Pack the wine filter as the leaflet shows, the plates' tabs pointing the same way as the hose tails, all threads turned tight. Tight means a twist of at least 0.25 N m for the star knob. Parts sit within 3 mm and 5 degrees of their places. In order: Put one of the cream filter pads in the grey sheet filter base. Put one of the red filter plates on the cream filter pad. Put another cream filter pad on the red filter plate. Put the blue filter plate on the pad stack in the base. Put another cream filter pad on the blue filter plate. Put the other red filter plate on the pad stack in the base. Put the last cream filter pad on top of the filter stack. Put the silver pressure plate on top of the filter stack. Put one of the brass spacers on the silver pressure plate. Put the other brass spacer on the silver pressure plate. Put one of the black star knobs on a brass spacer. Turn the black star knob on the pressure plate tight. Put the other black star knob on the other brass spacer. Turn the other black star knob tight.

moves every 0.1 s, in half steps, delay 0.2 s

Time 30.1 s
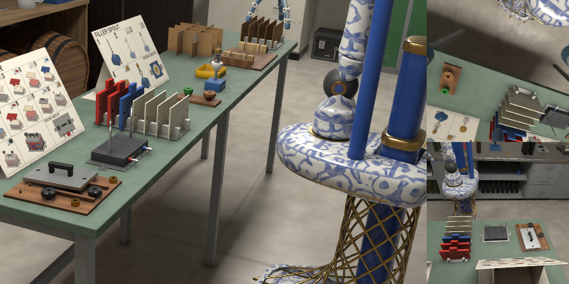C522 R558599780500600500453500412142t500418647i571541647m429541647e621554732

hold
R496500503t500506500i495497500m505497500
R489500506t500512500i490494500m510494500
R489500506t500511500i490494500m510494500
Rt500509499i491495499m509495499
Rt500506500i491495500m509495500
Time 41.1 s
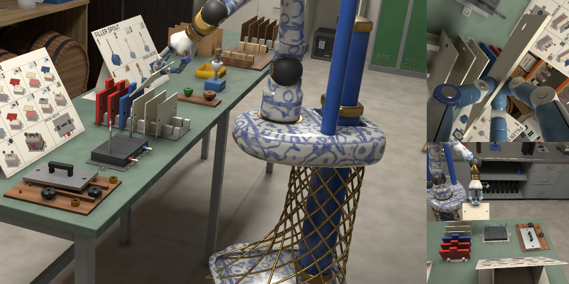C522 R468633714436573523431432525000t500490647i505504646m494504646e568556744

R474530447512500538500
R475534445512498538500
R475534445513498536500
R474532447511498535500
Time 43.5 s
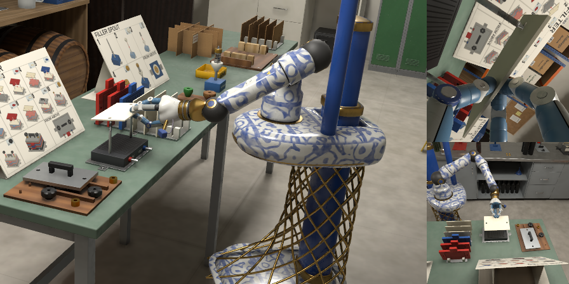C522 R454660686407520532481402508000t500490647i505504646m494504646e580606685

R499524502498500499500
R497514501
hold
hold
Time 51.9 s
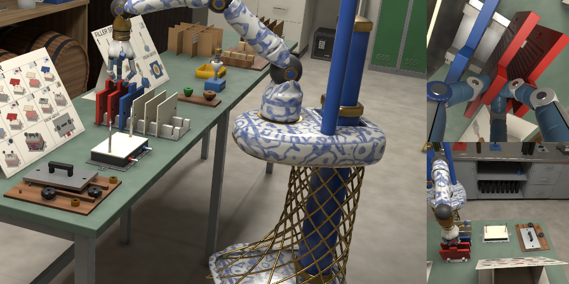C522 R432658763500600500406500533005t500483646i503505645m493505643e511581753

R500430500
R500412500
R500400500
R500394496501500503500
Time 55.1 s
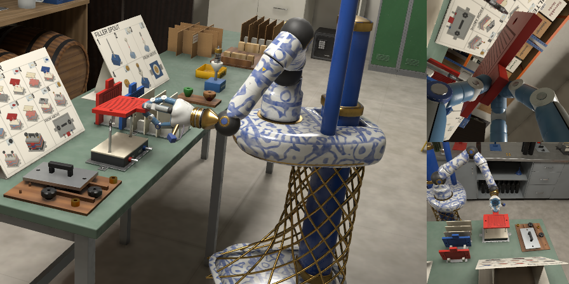C522 R462654684406500534499400499005t500484645i503505645m493505643e566593692

R499500502501498498500
R499504502503498499500
R498504499504498498500
R498506499504496498500
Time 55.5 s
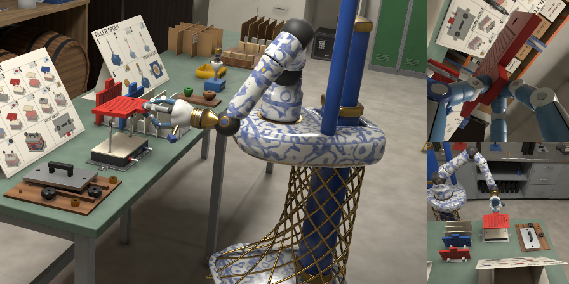C522 R462654684406500533499400498005t500484645i503505645m493505643e566593692

R499510502503498499500
R500516500
R498522499
R500526500
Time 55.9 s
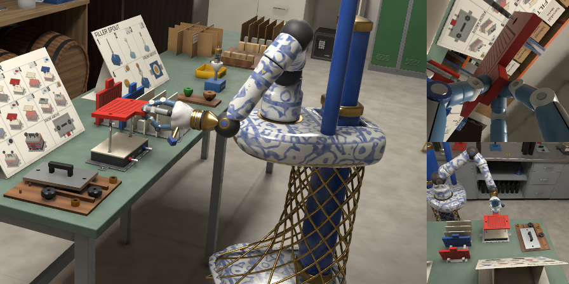C522 R462657684405501532497400496005t500484645i503505645m493505643e566594691

R500524500
R499520502
R499510502
hold
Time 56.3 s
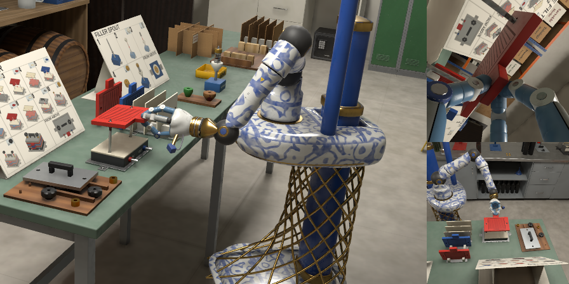C522 R462662684405501532498400496005t500484645i503505645m493505643e565598689

hold
R500504500
R502510501
R502520501501500498500
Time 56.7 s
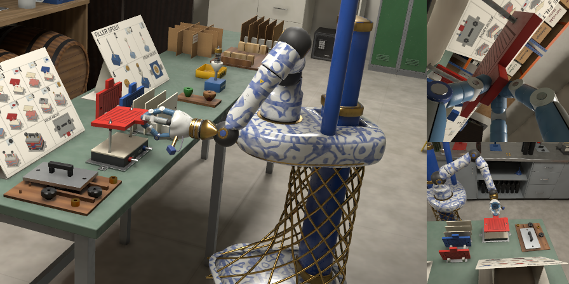C522 R462663684405501532497400496005t500484645i503505645m493505643e565599689

R500530500
R498542499499500497500
R500552500498500496500
R500546500498500496500
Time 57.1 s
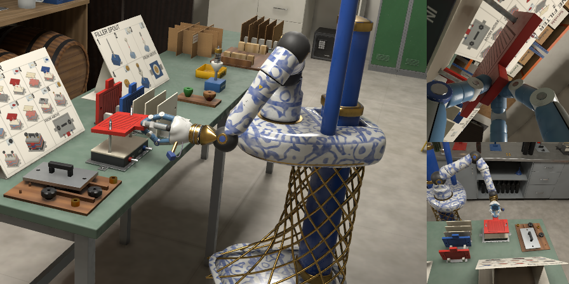C522 R462670684405503532496400496005t500484645i503505645m493505643e564603686

R500534500
R500524500499500497500
R500514500
R500506500
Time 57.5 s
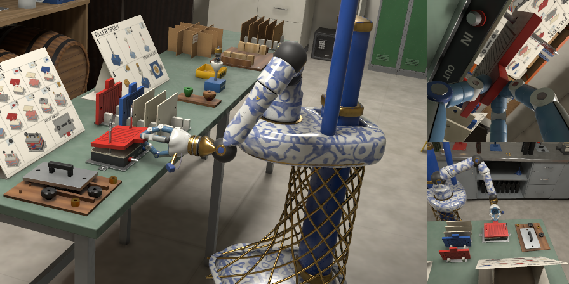C522 R462679683406506532493400497005t500484645i503505645m493505643e562608684

R500502500
hold
hold
R502498501t500522487i476483477m523486481
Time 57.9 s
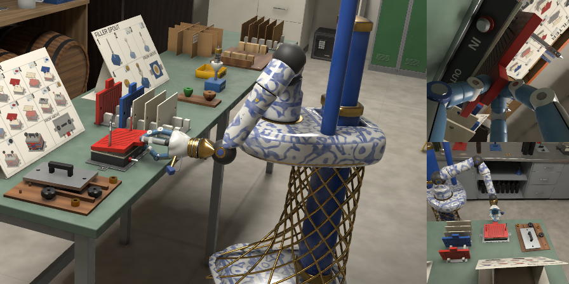C522 R461680683406506532492400497005t500484645i503505645m493505643e562609684

R503498499t500508497i491494494m509495495
R505498499t500499500i501500500m499500500
R508498498t500499500i501500500m499500500
R518498494t500499499i501500499m499500499
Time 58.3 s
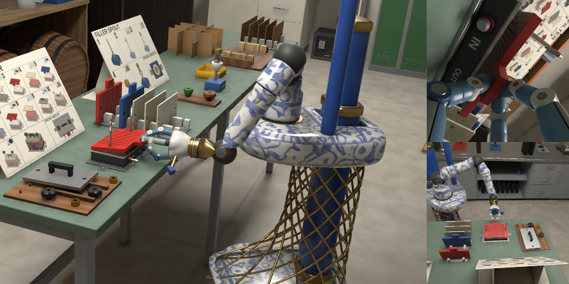C522 R462680683405506532493400497008t500482646i504506646m492506644e562609684

R527496491t500499499i501501499m499501499
R531490491t500499499i502501499m498501499
R529480494t500498500
R523456505t500499501i507503501m496502502
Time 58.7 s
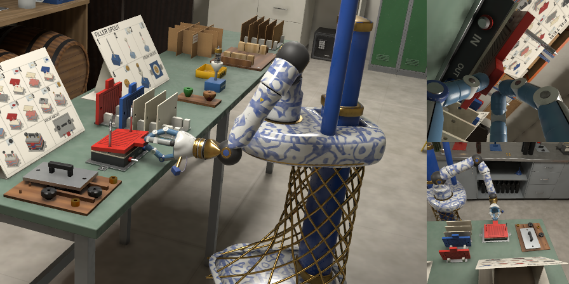C522 R467679682405506532493400497012t500480646i506507645m490507643e566607684

R520432517498500499500t500500501i509503502m495502503
R521418527496500491500t500502500i509502501m495502502
R524418533493502481500t500502500i506501501m496502501
R523438535491502473500t500501500
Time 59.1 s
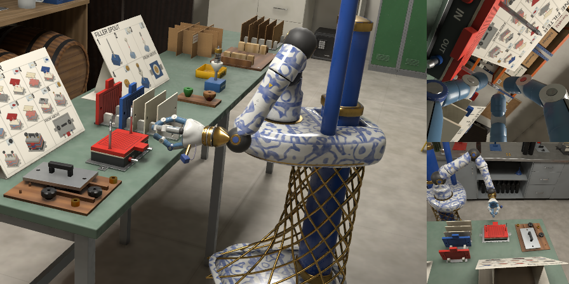C522 R472665685405510531489401498020t500479646i514510646m485509646e570592692

R520460536489502468500
R520468536488504467500
R519470535486504466500
R519470535486502466500
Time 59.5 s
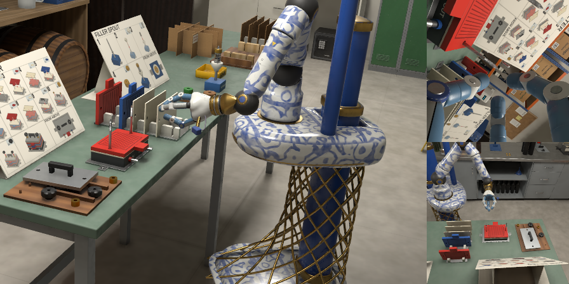C522 R477655693411533530467406507023t500480646i517510647m483510646e569571711

R519470535486502466500
R516472535486502466500
R512474538489502465500
R506480541489504465500
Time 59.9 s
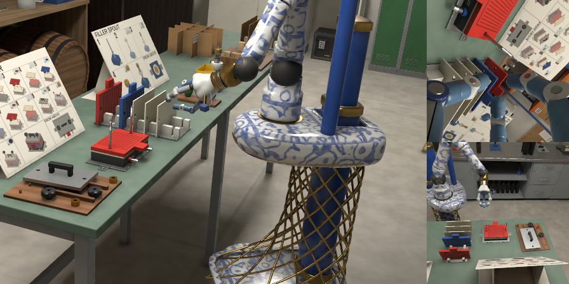C522 R482649700423559525444419516023t500480646i517510647m483510646e566559734

R498488546487504464500
R490496550487502464500
R483502555488502467500
R479508557488502467500
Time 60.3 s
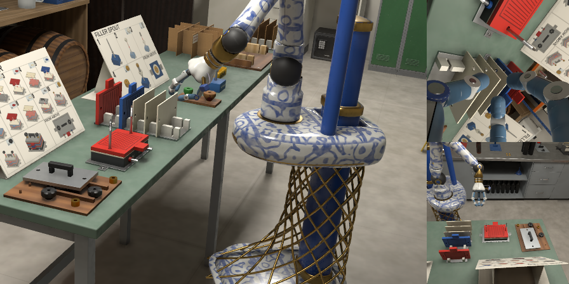C522 R482647711443579520424439524023t500480646i517510647m483510646e565555749

R475512560487502464500
R471512562487502464500
R471514562488502467500
R474514562488502467500
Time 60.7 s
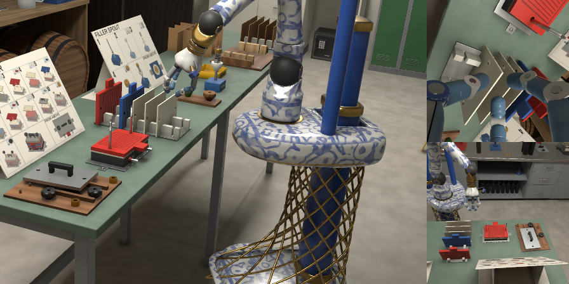C522 R478650724466593512412464530023t500480646i517510647m483510646e562555752

R472514561488502467500
R473520556487500468500
R479524550489500472500
R487526532493500481500e454518476
